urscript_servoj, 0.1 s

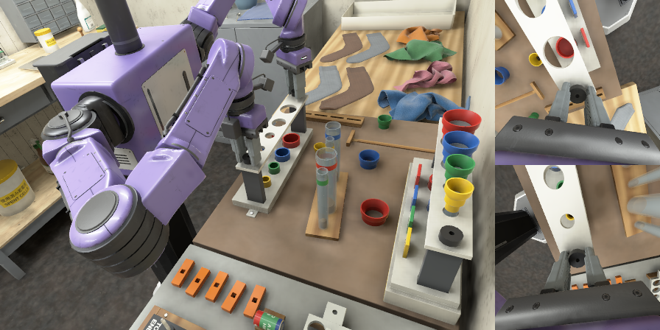R joints 91 43 104 131 -35 -126 -124, 335 -95 154, 0 -1 -100, 98 -22 0, 27. L joints 152 52 40 131 -36 -87 131, 375 202 153, 0 0 -100, -73 68 0, 27. Torso joints 719. Base. Camera 579 -599 583, -35 70 -63, 93 32 -16
servoj([1.5855, 0.7434, 1.8170, 2.2873, -0.6192, -2.1971, -2.1578]) # right
rq_move(183) # right
servoj([2.6474, 0.9155, 0.6995, 2.2804, -0.6247, -1.5212, 2.2823]) # left
rq_move(183) # left
set_torso([0.719])
set_base([0.000, 0.000, 0.0000])

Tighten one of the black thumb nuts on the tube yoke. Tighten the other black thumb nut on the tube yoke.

servoj([1.7181, 0.7671, 1.6944, 2.2859, -0.6471, -2.0519, -1.6474]) # right
rq_move(197) # right
servoj([2.5287, 0.9797, 0.8237, 2.2739, -0.6454, -1.6256, 1.7422]) # left
rq_move(195) # left
